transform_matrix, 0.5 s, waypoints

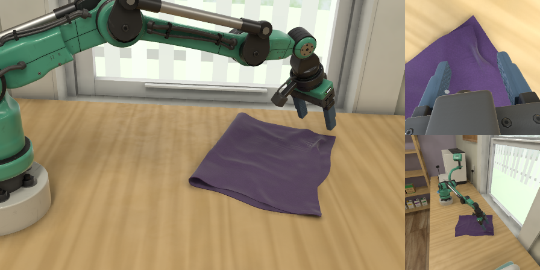R 530 -192 66, 48 0 -87, -2 -100 -2, 54. Camera -195 -615 420, 63 63 -44, 72 -69 4
matrix: 0.874 -0.024 0.485 0.530 -0.029 -1.000 0.001 -0.192 0.484 -0.015 -0.875 0.066; gripper: 0.054

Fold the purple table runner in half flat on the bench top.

matrix: 0.855 -0.372 0.362 0.505 -0.366 -0.926 -0.089 -0.194 0.369 -0.056 -0.928 0.107; gripper: 0.076
